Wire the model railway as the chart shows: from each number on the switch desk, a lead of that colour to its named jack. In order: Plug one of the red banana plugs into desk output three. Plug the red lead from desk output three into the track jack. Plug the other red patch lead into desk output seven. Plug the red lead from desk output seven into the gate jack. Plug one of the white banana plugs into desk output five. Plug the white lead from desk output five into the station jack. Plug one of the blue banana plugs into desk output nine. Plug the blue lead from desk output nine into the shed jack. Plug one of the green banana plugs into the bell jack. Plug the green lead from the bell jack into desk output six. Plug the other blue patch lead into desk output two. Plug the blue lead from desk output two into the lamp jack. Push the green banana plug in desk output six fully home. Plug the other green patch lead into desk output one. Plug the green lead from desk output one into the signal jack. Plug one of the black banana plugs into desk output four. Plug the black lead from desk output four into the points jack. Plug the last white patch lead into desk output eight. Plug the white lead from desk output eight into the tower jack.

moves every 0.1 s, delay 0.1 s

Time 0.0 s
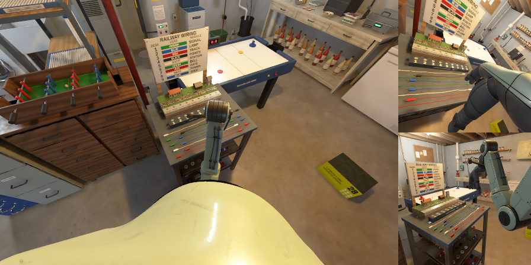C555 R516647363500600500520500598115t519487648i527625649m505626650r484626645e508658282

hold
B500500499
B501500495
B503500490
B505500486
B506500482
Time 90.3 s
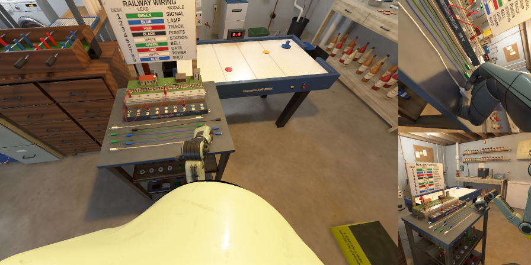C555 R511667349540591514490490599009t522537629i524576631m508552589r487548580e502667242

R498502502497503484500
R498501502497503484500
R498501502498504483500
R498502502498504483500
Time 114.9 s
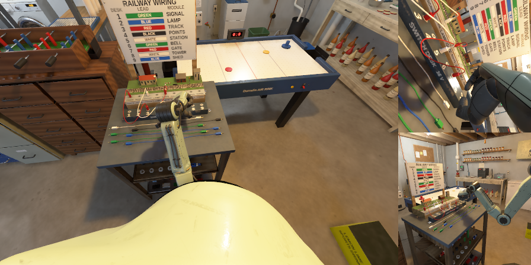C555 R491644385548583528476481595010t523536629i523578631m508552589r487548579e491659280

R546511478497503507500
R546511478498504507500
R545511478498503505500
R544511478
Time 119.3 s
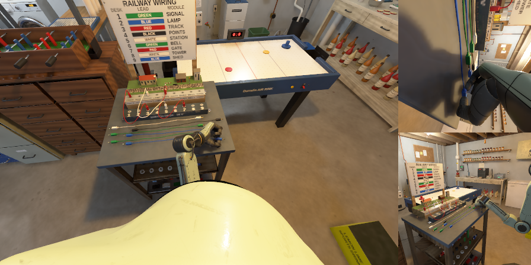C555 R528667355580560499502500600007t522538628i524575631m508552590r487548580e500666250

Rt500502500i500495500
Ri500495500
Ri501495500
Rt500503501i501494500
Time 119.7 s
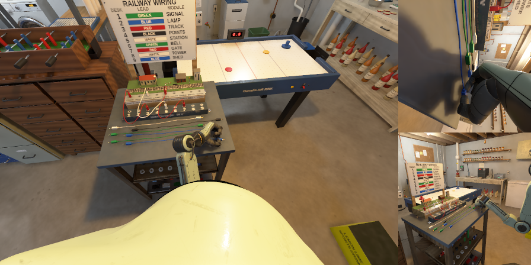C555 R528666355580560499502500600002t522541628i524571631m508552590r487548580e500666250

Rt501500500i500498499
Rt501508496i501491495m500500498r500500498
Rt502516491i503485490m500499496r500500496
Rt502519489i504482488
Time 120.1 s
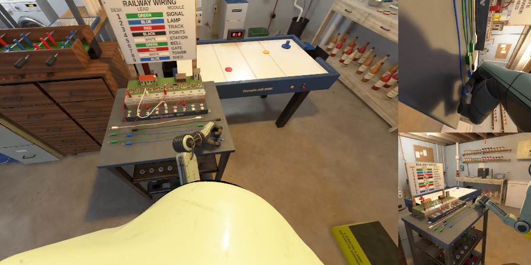C555 R528666355580560499502500600000t522542628i524568630m508552588r487548579e500666250

R500502500m500500496r500500496
Rt503520490i504480488m500500496r500500497
Rm500500496r500500497
Rm500500496r500501497
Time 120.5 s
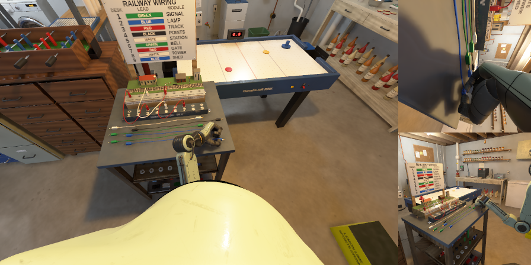C555 R528666355580560498502500600000t521543628i525568631m508552583r487548574e500666250

hold
Rt504519489m500500496r500501497
R500500501499499506500
R500497502498498514500m500501497r500501497
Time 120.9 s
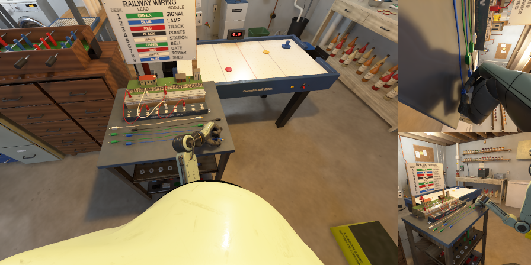C555 R528666355580560499502500600000t522543628i525568631m508552579r487549571e500666251

R500494506498498518500
R499491509498498519500
R496487514498498519500m500501499r500502499
R494485520498498518500
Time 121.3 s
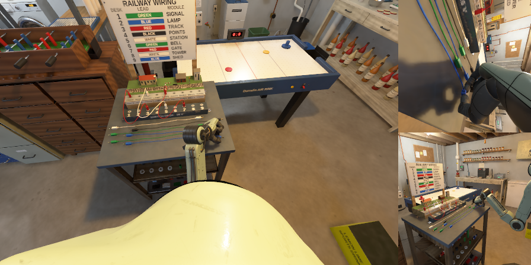C555 R527664358560580499498503600000t522543628i525568631m508553576r487551568e501666258

R492485525498497518500
R491485527498497519500
R491485528498498519500
R491486529499498519500
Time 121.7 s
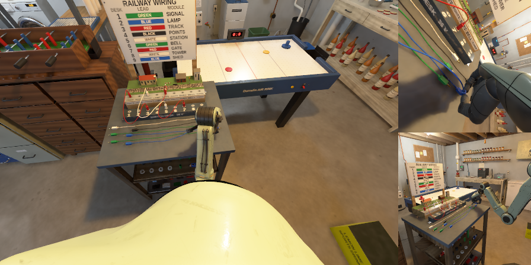C555 R522658369536593498493505600000t522543628i525568631m508554575r487552567e504661276

R491487530499498519500
R491488530498498519500
R490489530499497519500
R490490530499497518500
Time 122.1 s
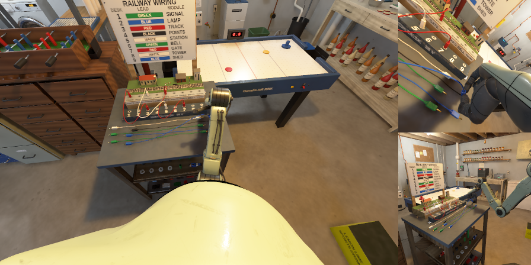C555 R517653381512599496489505599000t522543628i525568631m508554575r487552567e510653292

R490491530499498518500
R490492530499498519500
R490493531499498519500
R489495531499498519500
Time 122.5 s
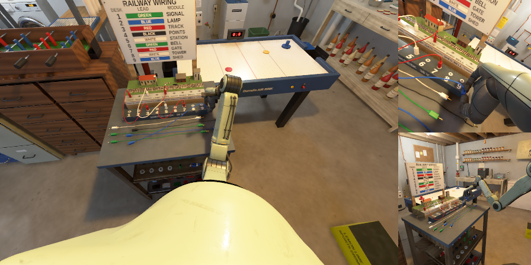C555 R511648396481598492482504598000t522543628i525568631m508554575r487552567e516645304

R490498530499498519500
R491501527499499519500
R494505520499499519500
R496509513500499519500
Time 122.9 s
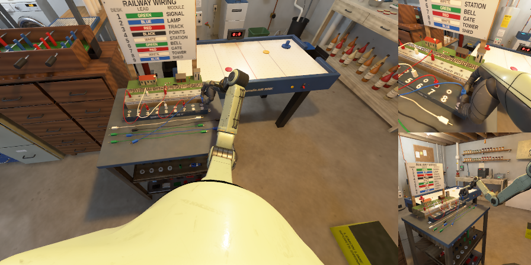C555 R505647408454588488478502598000t522543628i525568631m508554575r487552567e521637312

R498509507500499513500
R499505502500500505500
R499502500
R499501500501501500500t504517491i503483489
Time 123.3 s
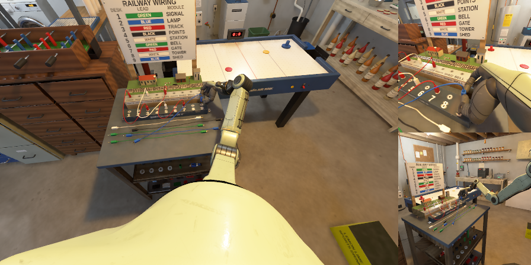C555 R504649411441580486476499597000t522543628i525568631m508554575r487552567e524635313

Rt504513494i502486492m500501499r500500499
Rt503509496i501490494
Rt503509496i502491495
hold
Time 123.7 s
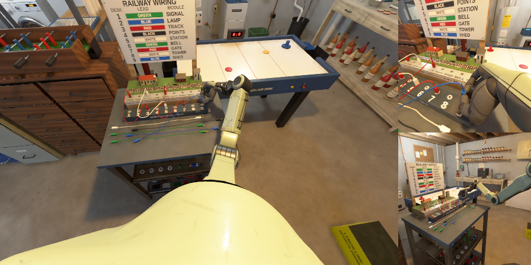C555 R504649411441580488477498597000t523542628i524568631m508555575r487552566e524635312

Rm500500501r500500501
R500503499
R500506498
R500507499
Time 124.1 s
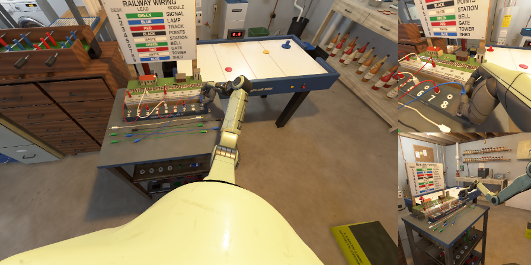C555 R504650411441580488477498597000t523542628i525568631m508555575r487552567e524636312

R500505500
R500506500
R500506500
R500504500
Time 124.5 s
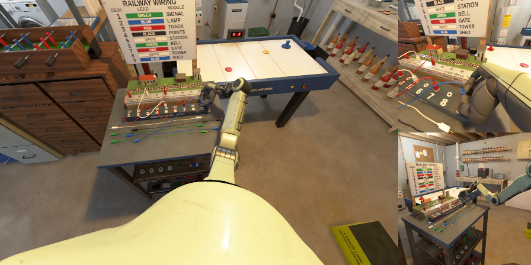C555 R504653411441580488477498597000t523542628i525568631m508555575r487552567e524637311

Rt502511495i502489494
Rt502513493i502487492
Rt502515492i503485491
Rt502517491i503484490
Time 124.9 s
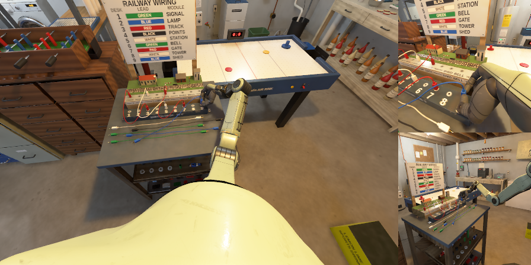C555 R504653411441580488477498597000t523542628i524568631m508555575r487552567e524637311

R500502499t502520489i504481488
R499504499
R498505500
R498508500t503520489
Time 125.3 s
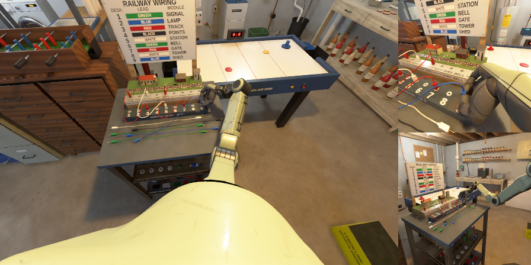C555 R504653411441580488477498597000t523543628i525568631m508555575r487552567e524637311

R498510500
R499511499
R499513499
R497514499
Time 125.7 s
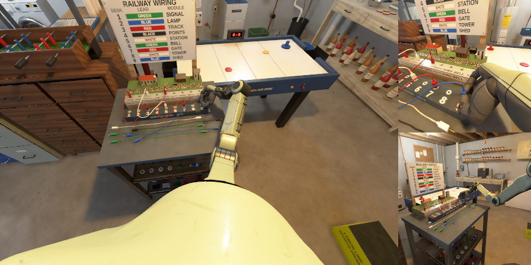C555 R504655411441580488477497597000t523543628i525568631m508555575r487552567e524637311

R496513500
hold
hold
R498506500
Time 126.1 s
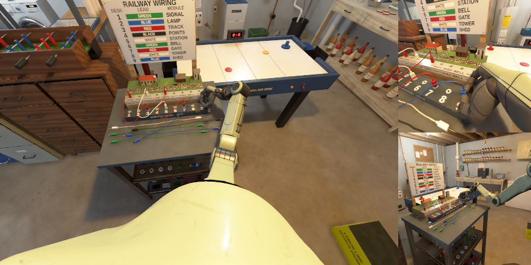C555 R504657411441580489477497597000t523542627i525568631m508555575r487552567e523638311

R500501500
R500499500
R500497500
hold
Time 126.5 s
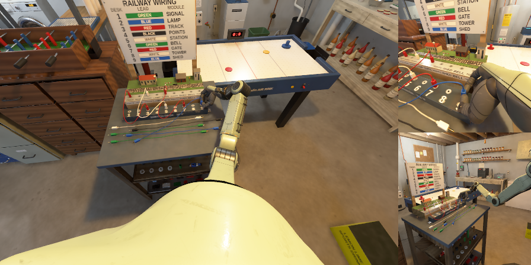C555 R504656410441580488477498597000t523543628i525568631m508555575r487552567e524637310

Rt502518490i503482488
Rt503519489i504480487
hold
R500499500
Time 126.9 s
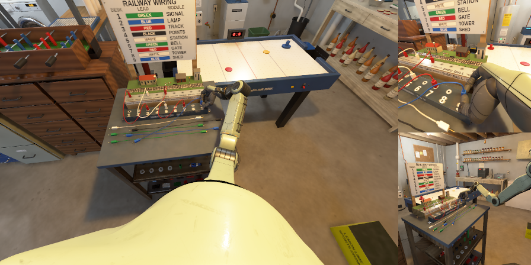C555 R504656410441580487477498597000t522543628i524568631m508555575r487552567e524637310

R500505500
R500510500
R500509499499500500500t503518490i504482488
R500506500t502515492i503485491
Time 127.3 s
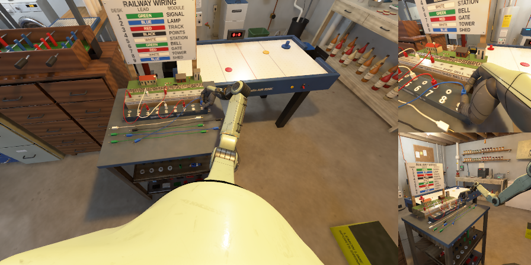C555 R504656411441580488477497597000t522542628i524568631m508555575r487552567e524637311

Rt501505498i501495498
Rt499500500i499500500
Rt498499500i498501500
Rt499499500i499501500
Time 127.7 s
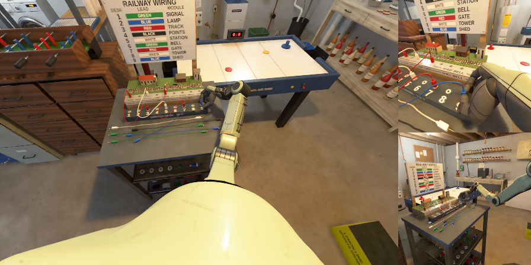C555 R504656411441580488477498597000t523542628i525568631m508555575r487552567e524637311

Rt499499500i499501500
Rt500497500i499503500
R500500499t500492502i499509500m500499504r500498503
Rt500493501m500499507r500497507
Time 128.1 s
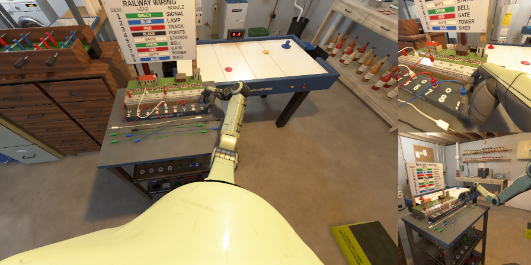C555 R504658411441580487477499597005t522539628i524572631m508555576r487552567e524638310

Rt500497500i499504499m500500507r500497508
R501499501m500500507r500499507
R509493502t500501500i500499500m500499506r500499505
R516485503t500501500m500499505
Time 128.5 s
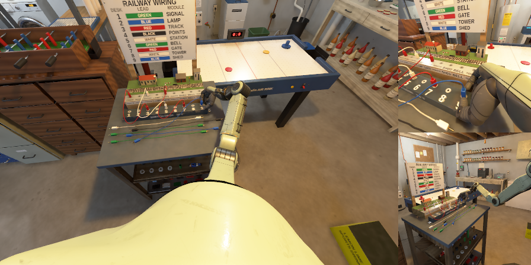C555 R505657411441580487477499597012t522534628i523578630m508554585r487549577e524637310

R519472501t500501500r500500502
R517461497500499500500m500500502
R504457489500498499500
R490461482500498498500
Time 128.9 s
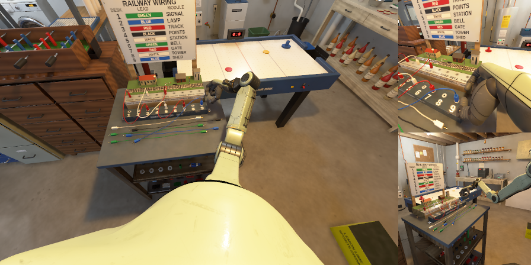C555 R512643410441580487476498597011t522535629i523577631m508553589r487549579e528633314

R473477477500498498500
R461493474500497498500
R456505474500496498500
R456510475
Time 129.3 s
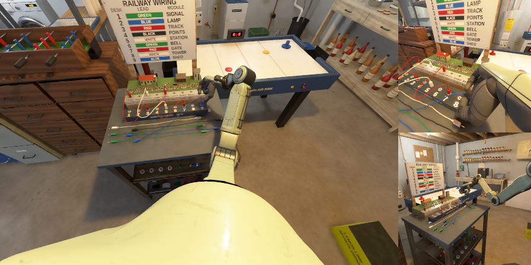C555 R502635401444582486474498596011t522535629i523577631m508553590r487549579e524636311

R456512475499497499500
R456512475500497499500
R456512476500497499500
R457512476500497498500
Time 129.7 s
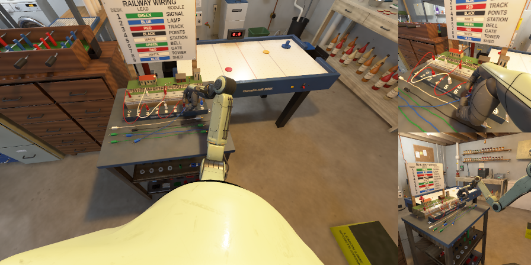C555 R480640389447584485470498595011t522535629i523577631m508553590r487549579e513646303

R457512476500497498500
R457512476500497499500
R457511476500497499500
R457511476500497498500
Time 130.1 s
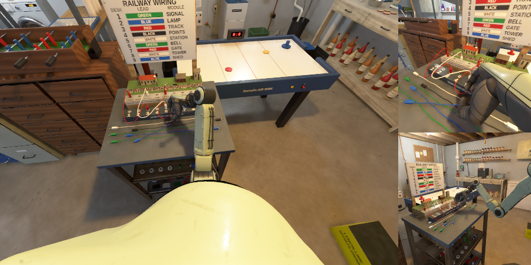C555 R460646378451585483466499594011t522535629i523577631m508553590r487549579e504652295

R457512475500497498500
R457512475500498499500
R457511476
R459513477500499500500
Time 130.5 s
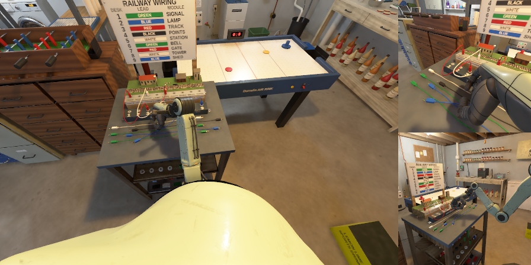C555 R441651367454587481462500593011t522535629i523577631m508553590r487549579e495657286

R466516480
R475518485
R487512492
hold
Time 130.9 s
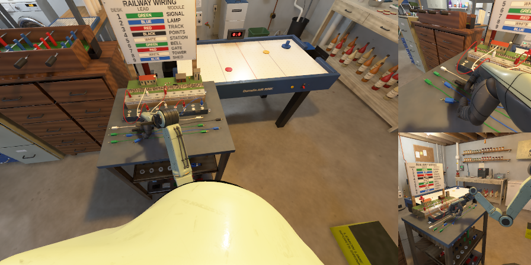C555 R427658359454587481462500592011t522535629i523577631m508553590r487549579e491660278

hold
hold
R490507495500499500500
R481514489
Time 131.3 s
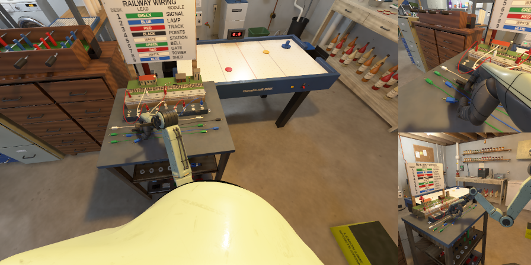C555 R427658359454587481462500592011t522535629i523577631m508553590r487549579e491660276

R482519489500498500500
R488520492
R494517496500499500500
R498512499500499500500
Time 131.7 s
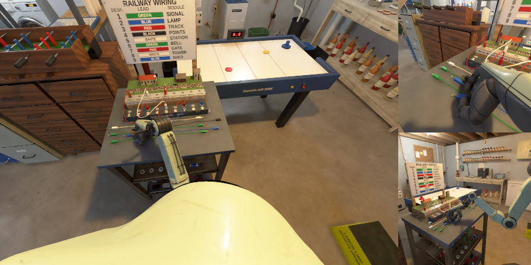C555 R420667354455587479459500591011t522535629i523577631m508553590r487549579e490662272

R500506500
hold
hold
Rt499501501i500498500
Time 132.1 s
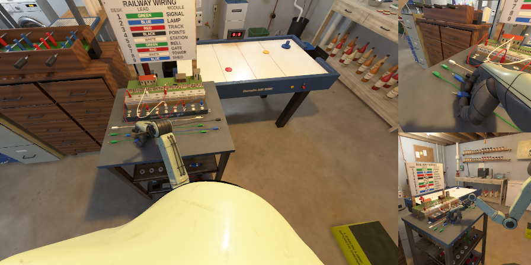C555 R419668355455587479459500591010t523536628i523577631m508553590r487549579e490662271

Rt500504500i501495500
hold
Ri501495500
Rt499502500i500495500
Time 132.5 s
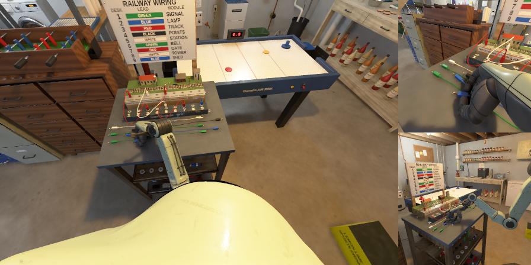C555 R419669355455587479459500591005t523538628i524573631m508553590r487549579e490662271

Ri500495500
Rt499502500i500495500
Rt499498500i500495500
Rt500503499i501497498
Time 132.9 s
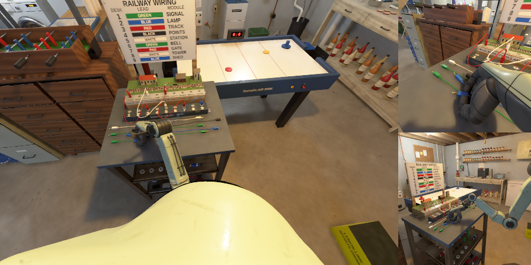C555 R419668355455587480459500591002t523540628i524568631m508553590r487549579e490662271

Rt501512496i502489494m500500497r500500497
Rt502519491i504483489m500499496r500500496
Rt502521490i504481488
R500501500500500499500t502521489m500500496r500500497
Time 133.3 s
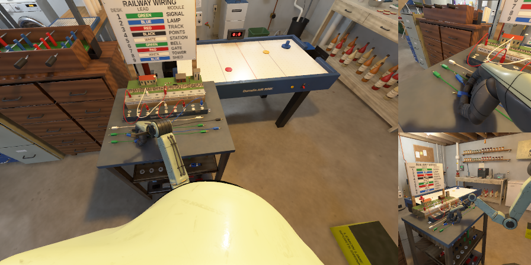C555 R419669355455587480459500591000t523541628i525567631m508553587r487549577e490662271

R499495500503500494500m500500496r500500497
R501488500506500489500i504480487m500500496r500500497
R510479503508500487500t502519490i504481488m500500496r500501497
R521474507508501487500t502521488i504479486m500500496r500501497
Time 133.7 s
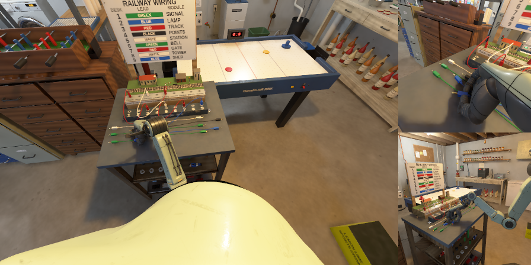C555 R421665355465592485459499591000t523541629i525567631m508552582r487549573e489661272

R533474511508501487500m500500496r500501497
R541476513508500486500m500501497r500501497
R544477515507500486500
R544479515507501486500
